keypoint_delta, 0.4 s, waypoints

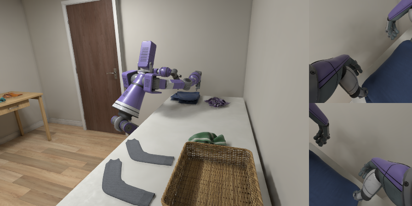R 463 512 2116, 1 100 6, 27 -6 96, 47, tips 15 16 124, 21 78 125, 4 78 125, -13 78 122. L 271 512 2186, -2 100 -3, -54 -4 -84, 47, tips 15 -16 124, 21 -78 125, 4 -78 125, -12 -78 121. Base. Camera 1393, -1 30 95, 100 5 0

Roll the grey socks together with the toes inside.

R461401422500502520526492509t500500500i500500500m500501500r500500499 L461400426508507533527494505t500500500i500500500m500500499r500501500
